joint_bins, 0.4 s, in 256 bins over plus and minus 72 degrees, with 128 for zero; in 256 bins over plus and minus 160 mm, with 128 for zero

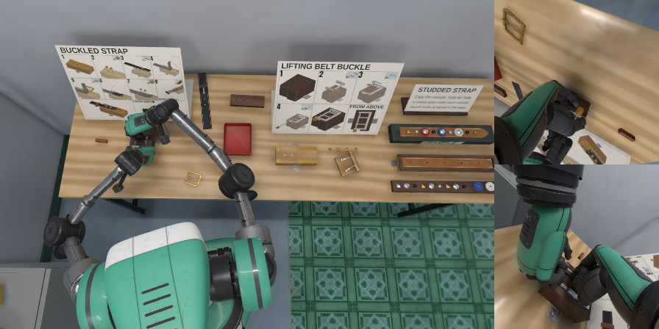R joints 86 1 -53 51 93 -72 -53, 600 137 65, -1 25 -97, -3 97 25, 0, tips 21 44 80, 17 50 125, 6 43 74, -10 40 66, -22 39 60. L joints 71 37 -52 114 45 -99 -70, 562 157 51, 70 48 -52, 12 64 76, 14, tips 15 -26 124, 16 -65 124, 6 -44 74, -10 -40 66, -22 -39 60. Torso joints 168. Base. Camera 121 -187 1149, 28 -5 -96, -17 -99 1

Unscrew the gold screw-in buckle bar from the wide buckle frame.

128 128 128 128 128 128 128 0 128 128 128 128 128 128 128 128 128 128 128 128 128 128 128 128 128 128 129 128 128 129 24 128 124 128 130 143 128 128 128 128 128 128 128 128 128 128 128 128 128 128
